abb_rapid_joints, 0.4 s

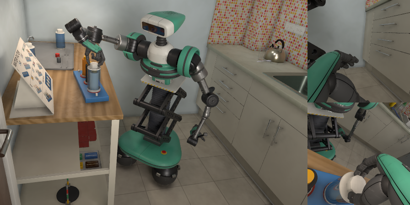R joints 125 34 -86 59 135 -111 -86, 549 -173 1033, 1 0 -100, -60 80 -1, 35, tips 17 20 125, 23 69 125, 7 72 125, -9 40 61, -21 40 55. L joints -7 35 -39 60 59 -100 -125, -112 350 433, -77 32 -55, 60 63 -48, 96, tips 15 12 123, 21 -106 124, 4 -106 125, -13 -107 122, -28 -104 102. Torso joints 131. Base. Camera 1581 697 1532, -80 -38 -47, -48 87 12
T_ROB_R: MoveAbsJ [124.6,34.0,-86.1,59.4,135.3,-111.5,-85.8], vmax, fine, tool0;
T_ROB_R: g_MoveTo 35.3;
T_ROB_R: Set_thumb [16.6,20.3,124.6];
T_ROB_R: Set_index [23.3,69.5,124.9];
T_ROB_R: Set_middle [6.6,71.7,125.1];
T_ROB_R: Set_ring [-9.4,40.1,60.7];
T_ROB_R: Set_little [-21.1,39.6,55.2];
T_ROB_L: MoveAbsJ [-7.1,35.0,-38.7,60.0,58.9,-99.6,-124.9], vmax, fine, tool0;
T_ROB_L: g_MoveTo 96.0;
T_ROB_L: Set_thumb [15.1,12.0,123.1];
T_ROB_L: Set_index [21.1,-105.7,124.2];
T_ROB_L: Set_middle [4.0,-106.2,125.3];
T_ROB_L: Set_ring [-12.5,-106.9,121.5];
T_ROB_L: Set_little [-28.1,-104.4,102.2];
Set_torso [130.6];
Set_base [0.0,0.0,0.0];

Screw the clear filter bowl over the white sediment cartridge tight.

T_ROB_R: MoveAbsJ [129.6,48.0,-90.8,79.8,132.0,-86.8,-52.4], vmax, fine, tool0;
T_ROB_R: g_MoveTo 20.3;
T_ROB_R: Set_thumb [15.8,39.6,120.4];
T_ROB_R: Set_index [22.6,63.8,123.7];
T_ROB_R: Set_middle [6.4,63.0,122.8];
T_ROB_R: Set_ring [-10.0,41.0,57.2];
T_ROB_R: Set_little [-21.3,40.9,51.9];
T_ROB_L: MoveAbsJ [-7.0,35.0,-38.7,59.8,58.9,-99.6,-125.0], vmax, fine, tool0;
Set_base [-0.1,0.0,0.0];
